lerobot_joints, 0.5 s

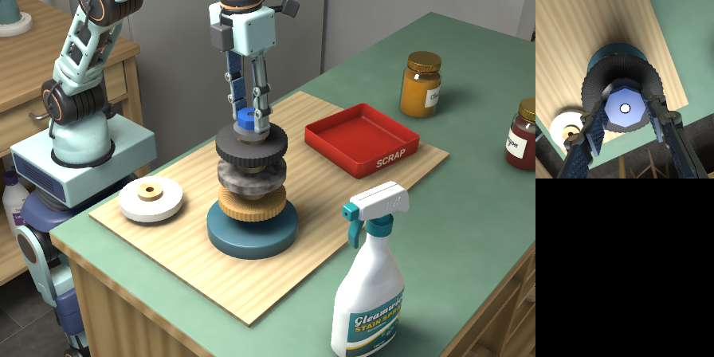R joints 5 30 9 38 -4 107 102, 575 -11 264, 8 1 -100, 98 -20 8, 47. Torso joints 447. Base. Camera 1220 -732 842, -52 62 -59, 76 65 0
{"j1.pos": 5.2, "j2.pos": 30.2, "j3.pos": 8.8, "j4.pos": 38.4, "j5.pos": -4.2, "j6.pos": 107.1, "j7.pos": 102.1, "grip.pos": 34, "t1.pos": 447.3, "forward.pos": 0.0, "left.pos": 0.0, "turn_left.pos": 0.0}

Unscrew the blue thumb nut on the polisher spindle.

{"j1.pos": 8.3, "j2.pos": 30.8, "j3.pos": 16.9, "j4.pos": 37.6, "j5.pos": -9.2, "j6.pos": 107.6, "j7.pos": 42.1, "grip.pos": 31, "t1.pos": 447.3, "forward.pos": -0.1, "left.pos": -0.2, "turn_left.pos": 0.0}
